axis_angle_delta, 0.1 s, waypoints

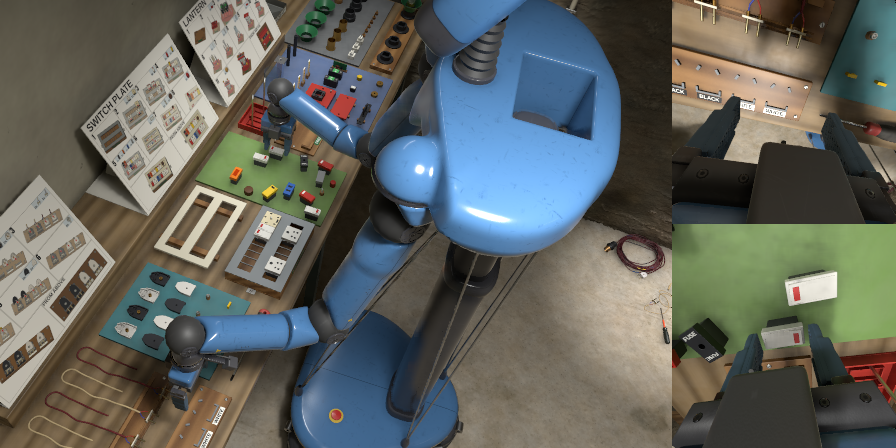R 493 -360 48, 0 0 -100, 100 -1 0, 53. L 405 456 128, 0 0 -100, 0 -100 0, 94. Base. Camera 84 985 1508, 9 -61 -79, -95 -28 11

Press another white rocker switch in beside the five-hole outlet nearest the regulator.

right position: 0.0 0.0 -0.1; rotation: -0.32 -0.30 -0.90 0.7; gripper: 3.4
left position: 0.0 0.0 0.0
base: 0.0 0.0 0.0
